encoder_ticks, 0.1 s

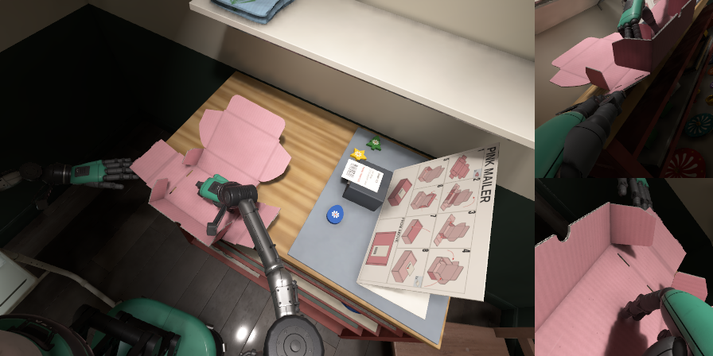R joints 97 54 -97 97 108 -46 -48, 549 -138 866, 17 -1 -99, 21 98 3, 96, tips 16 -10 122, 23 99 126, 6 106 125, -10 40 66, -21 39 60. L joints 32 70 -41 107 120 -31 -63, 499 194 820, 24 -37 -90, -48 76 -44, 29, tips 56 -104 75, 27 -143 98, 5 -153 103, -17 -144 98, -40 -123 85. Torso joints 206. Base. Camera 250 -365 1640, 49 12 -87, 33 -94 6
3155,2665,942,3149,3276,1529,1506,96,16,-10,122,23,99,126,6,106,125,-10,40,66,-21,39,60,2408,2840,1587,3263,3413,1697,1335,29,56,-104,75,27,-143,98,5,-153,103,-17,-144,98,-40,-123,85,206,0,0,2048

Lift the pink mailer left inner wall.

3148,2660,935,3143,3271,1529,1503,83,19,-8,123,25,91,127,6,106,125,-10,40,66,-20,40,59,2491,2764,1598,3185,3419,1559,1310,30,56,-104,75,27,-144,96,4,-153,102,-18,-145,97,-40,-123,85,206,0,0,2048
